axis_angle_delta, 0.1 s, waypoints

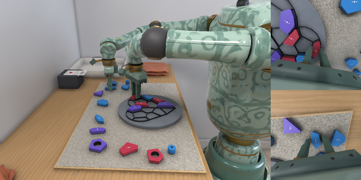R 614 -218 30, 0 0 -100, 16 -99 0, 41. L 469 -84 46, 0 0 -100, 58 -81 0, 23. Base. Camera 427 756 454, 5 -91 -41, -100 -5 -1

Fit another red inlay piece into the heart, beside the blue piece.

right position: 0.0 0.0 0.0; rotation: -0.03 -0.14 -0.99 0.5; gripper: 0.1
left position: 0.0 0.0 -0.1; rotation: 0.74 -0.30 0.61 0.3; gripper: 3.3
base: 0.0 0.0 0.0
